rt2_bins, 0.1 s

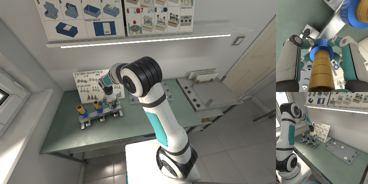R 523 300 120, 0 0 -100, 99 -11 0, 52, tips 0 -35 146, 33 -10 146, 20 27 147, -19 28 147, -33 -10 146. Base. Camera 20 176 816, 65 -12 -75, -18 -98 0

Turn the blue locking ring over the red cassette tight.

0 128 128 128 128 128 88 195 128 128 128 128 128 128 127 129 128 127 127 128 128 128 128 128 128 128
